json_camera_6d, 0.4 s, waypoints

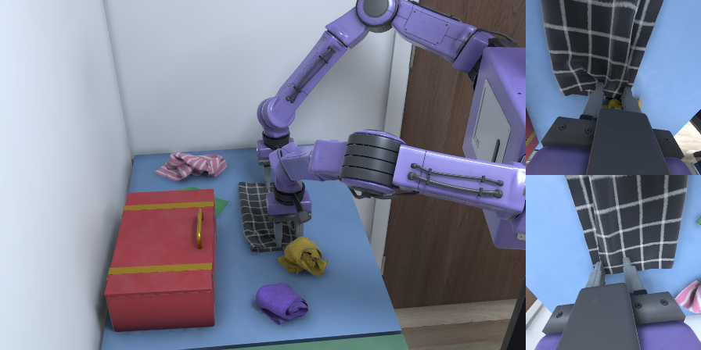R 36 20 1506, 2 82 57, -99 8 -8, 36. L 59 149 1318, 2 82 57, 99 -7 8, 35. Base. Camera 890, -2 -82 -57
{"right": {"position": [0.036, 0.020, 1.506], "rotation": [0.109, 0.561, -0.821, -0.994, 0.075, -0.080], "gripper": 0.036}, "left": {"position": [0.059, 0.149, 1.318], "rotation": [-0.107, -0.562, 0.820, 0.994, -0.073, 0.080], "gripper": 0.035}, "base": [0.000, 0.000, 0.000]}

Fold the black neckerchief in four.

{"right": {"position": [0.035, -0.005, 1.489], "rotation": [0.109, 0.560, -0.821, -0.994, 0.077, -0.079], "gripper": 0.036}, "left": {"position": [0.057, 0.113, 1.304], "rotation": [-0.108, -0.561, 0.821, 0.994, -0.076, 0.079], "gripper": 0.036}, "base": [0.000, 0.000, 0.000]}
